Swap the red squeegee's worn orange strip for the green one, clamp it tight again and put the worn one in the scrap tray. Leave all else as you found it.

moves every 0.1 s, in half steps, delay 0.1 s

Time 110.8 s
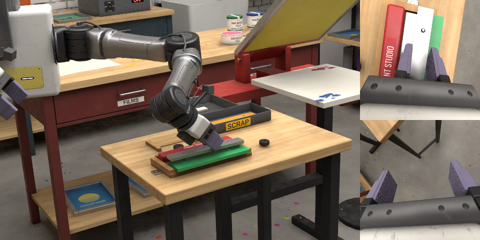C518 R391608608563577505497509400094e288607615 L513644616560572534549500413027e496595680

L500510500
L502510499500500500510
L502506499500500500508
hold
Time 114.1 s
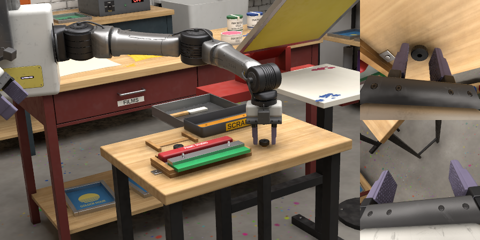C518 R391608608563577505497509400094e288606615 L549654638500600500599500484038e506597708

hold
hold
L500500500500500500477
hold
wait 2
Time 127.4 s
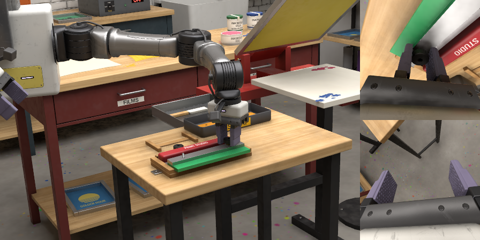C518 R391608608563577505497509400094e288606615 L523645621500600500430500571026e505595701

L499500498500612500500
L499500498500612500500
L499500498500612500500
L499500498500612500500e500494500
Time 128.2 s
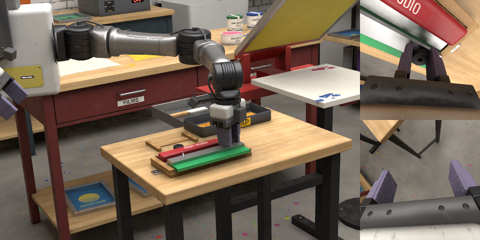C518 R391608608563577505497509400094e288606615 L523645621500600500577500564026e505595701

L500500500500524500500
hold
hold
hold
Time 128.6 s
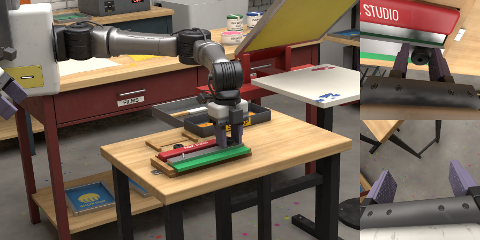C518 R391608608563577505497509400094e288606615 L523645621500600500588500547034e505595701

L500500500500492500500
L500500500500454500500
L500500500500412500500
L500500500500392500500
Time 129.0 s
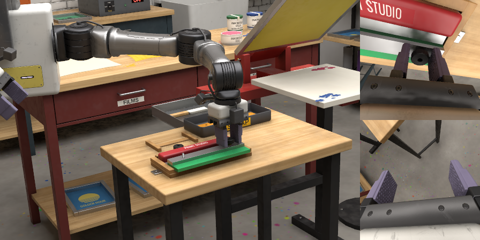C518 R391608608563577505497509400094e288606615 L523645621500600500575500566034e505595701

L500500500500388500500
L500500500500388500500e501492502
L500500500500390500500
L500498500499388498500
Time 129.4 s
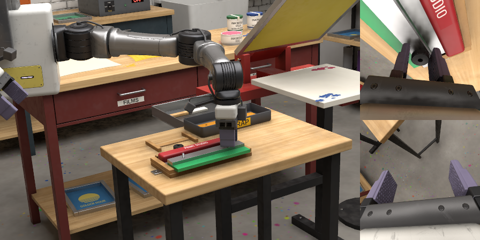C518 R391608608563577505497509400094e288607615 L523645621500600500502500600034e505595701

L500500500500388500500
L500502500498388501500
L500500500500388500500
L500500500500388500500
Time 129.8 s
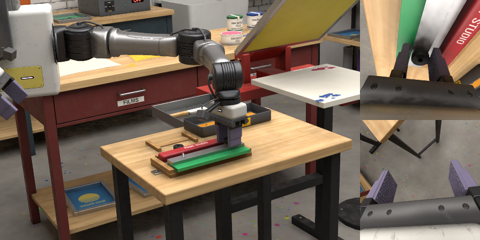C518 R391608608563577505497509400094e288607615 L523645621500600499427500568034e505595701

L500500500500388500500
L500500500500388500500
L500500500500388500500
L500500500499390498500e501492502
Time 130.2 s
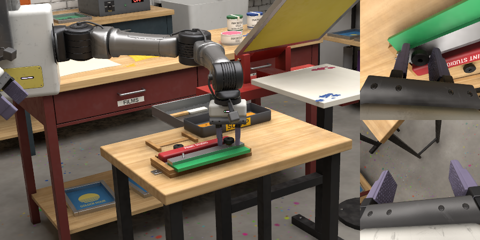C518 R391608608563577505497509400094e288607615 L523645621500600500400500491034e505596701

L500500500499390498500
L500498500500388500500
L500502500500388500500
L500500500498388501500
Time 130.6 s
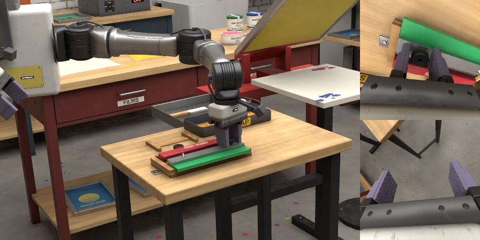C518 R391608608563577505497509400094e288607615 L523645621500600500439500421034e505595701

L500500500498388501500
L500500500500388500500
L500500500500388500500
L500500500500388500500
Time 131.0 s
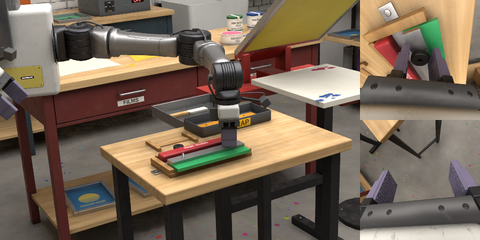C518 R391608608563577505497509400094e288607615 L523645621500600499518499402034e505596701

L500500500500388500500e500494500
L500500500500388500500
L500500500500396500500
L500500500500436500500
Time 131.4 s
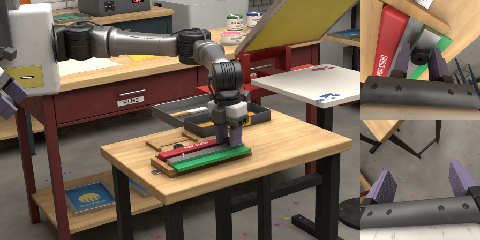C518 R391608608563577505497509400094e288606615 L523645621500600500585500447034e505595701

L500500500500476500500
L500500500
L500500500500500500480
hold
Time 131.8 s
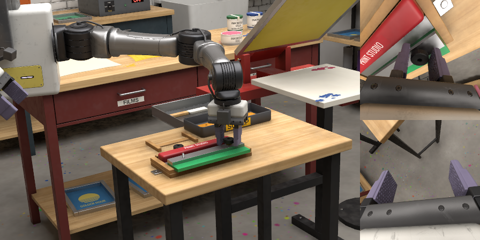C518 R391608608563577505497509400094e288606615 L523645621500600500593500464034e505596701

hold
hold
hold
hold
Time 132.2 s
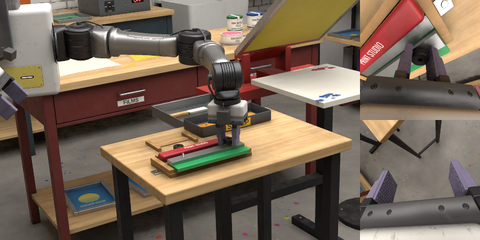C518 R391608608563577505497509400094e288606615 L523645621500600500593500464026e505595701

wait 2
L502500499500546500500
L502500499500594500500
L502500499500612500500
L502500499500612500500
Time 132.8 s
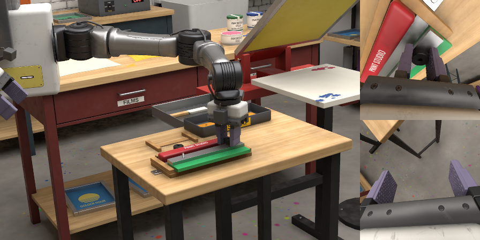C518 R391608608563577505497509400094e288606615 L523645621500600500569500428026e505596701

L502500499500612500500
L502500499500612500500
L502500499500612500500e501492497
L502500499502612499500
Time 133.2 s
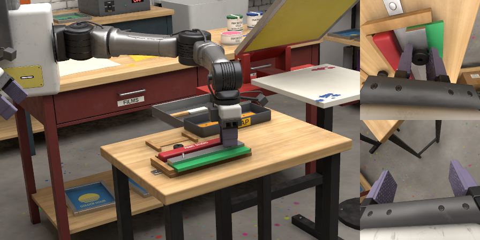C518 R391608608563577505497509400094e288607615 L523645621500600499493499400026e505595701

L502500499502612499500
L502500499500612500500
L502500499500612500500
L501500497502612499500
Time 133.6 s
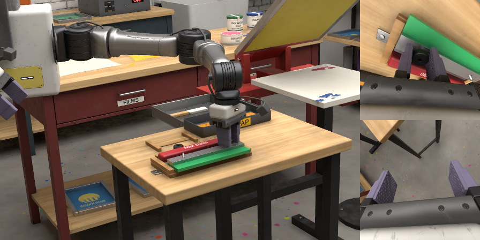C518 R391608608563577505497509400094e288607615 L523645621500600499421499438026e505595701

L501500497502612499500
L501500497499612498500
L501500497499612498500
L501500497499612498500
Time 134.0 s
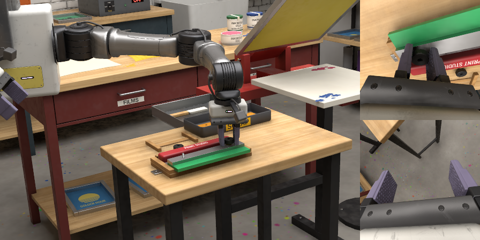C518 R391608608563577505497509400094e288607615 L523645621500600500401500517026e505596701

L501500497500612500500e499496498
L499500498500612500500
L499500498499612498500
L499500498500612500500
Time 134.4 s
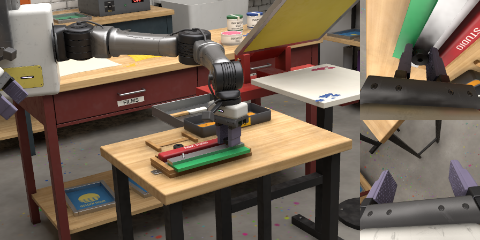C518 R391608608563577505497509400094e288606615 L523645621500600500446500584026e505595701

L499500498500612500500
L499500498500612500500
L499500498500612500500e500496500
L499500498500612500500
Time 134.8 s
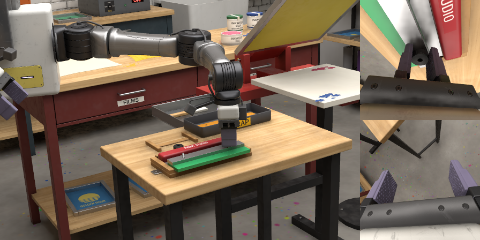C518 R391608608563577505497509400094e288606615 L523645621500600500526500597026e505595701

L500500500500612500500
L500500500500604500510
L500500500500566500508
L500500500500524500500
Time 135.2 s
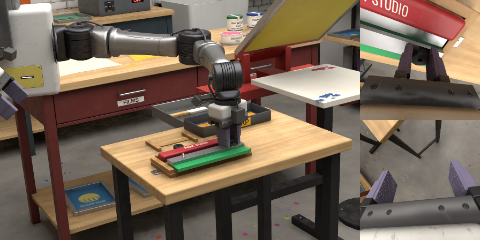C518 R391608608563577505497509400094e288606615 L523645621500600499586500551026e505595701

hold
hold
hold
L500500500500492500500
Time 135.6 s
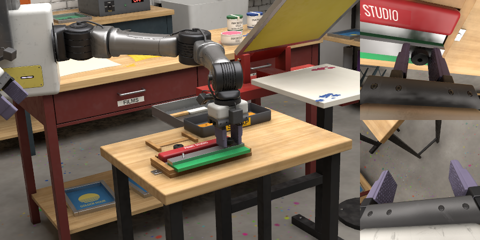C518 R391608608563577505497509400094e288606615 L523645621500600499588500547034e505596701

L500500500500454500500
L500500500500412500500
L500500500500392500500e500496500
L500500500500388500500
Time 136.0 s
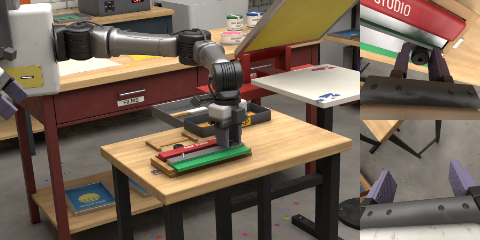C518 R391608608563577505497509400094e288606615 L523645621500600500560500580034e505595701

L500500500500388500500
L500500500500388500500
L500500500500388500500
L500500500500388500500
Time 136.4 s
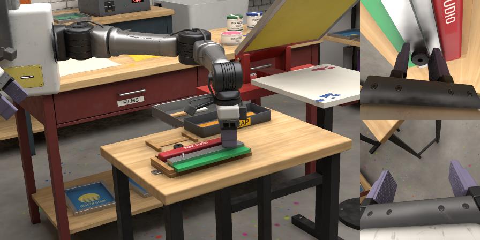C518 R391608608563577505497509400094e288606615 L523645621500600500481500598034e505596701

L500500500500390500500e501492502
L500500500499390498500
L502498499499388498500
L500500500498388501500
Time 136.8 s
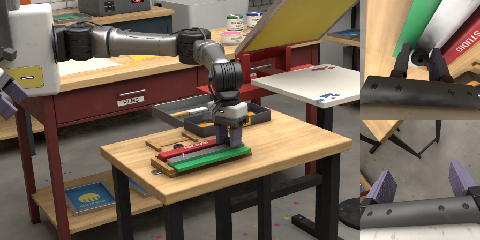C518 R391608608563577505497509400094e288607615 L523645621500600500415500552034e505595701

L500502500498388501500
L500500500500388500500
L500500500500388500500
L500500500500388500500
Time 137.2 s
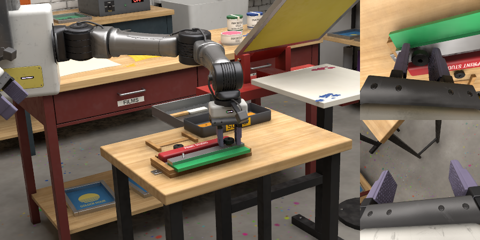C518 R391608608563577505497509400094e288607615 L523645621500600500404500471034e505596701

L500500500500388500500
L500500500500388500500
L500500500500388500500e500496500
L500500500500388500500
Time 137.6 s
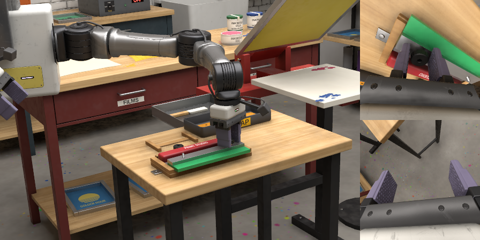C518 R391608608563577505497509400094e288606615 L523645621500600500457500410034e505596701

L500500500500388500500
L500500500500388500500
L500500500500388500500
L500500500500388500500
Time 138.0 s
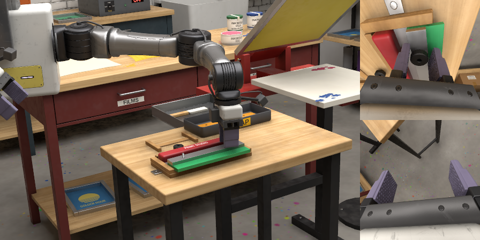C518 R391608608563577505497509400094e288606615 L523645621500600500538500407034e505596701

L500500500500388500500e501492502
L500500500500396500500
L500500500500434500500
L500500500
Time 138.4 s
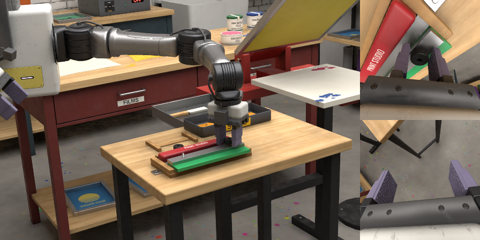C518 R391608608563577505497509400094e288607615 L523645621500600500592500460034e505595701

hold
L500500500500500500480
hold
hold
hold
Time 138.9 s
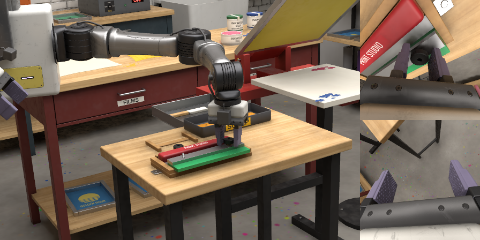C518 R391608608563577505497509400094e288607615 L523645621500600500593500464029e505595701

hold
hold
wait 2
L502500499499546498500
L502500499500594500500
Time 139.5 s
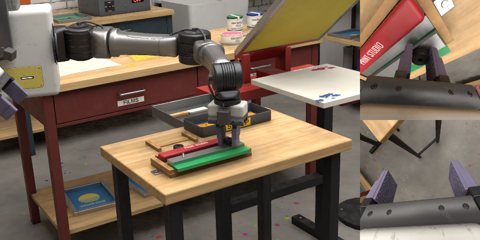C518 R391608608563577505497509400094e288607615 L523645621500600500592500461026e505595701

L502500499500610500500
L502500499500610500500
L502500499500612500500
L502500499500612500500
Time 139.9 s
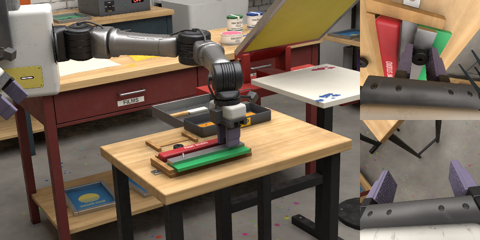C518 R391608608563577505497509400094e288607615 L522646621500600500535500406026e505596701

L502500499500612500500
L502500499500612500500
L502500499500612500500
L502500499500612500500e500494500
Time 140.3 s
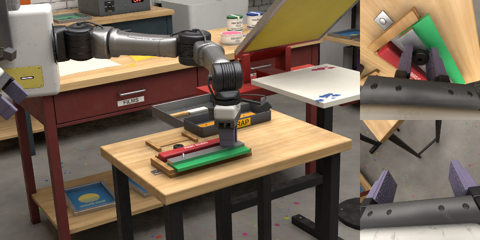C518 R391608608563577505497509400094e288607615 L522646621500600500454499411026e505596701

L501500497499612498500
L501500497499612498500
L501500497500612500500
L501500497502612499500
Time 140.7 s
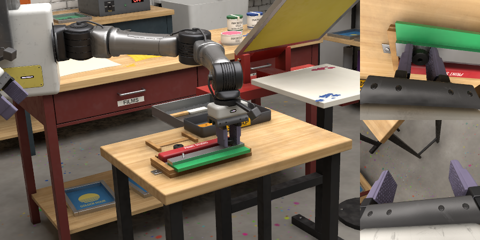C518 R391608608563577505497509400094e288606615 L523646621499600499403499475026e505596701

L501500497499614498500
L501500497499612498500
L501500497500612500500
L499500498500612500500e500494500
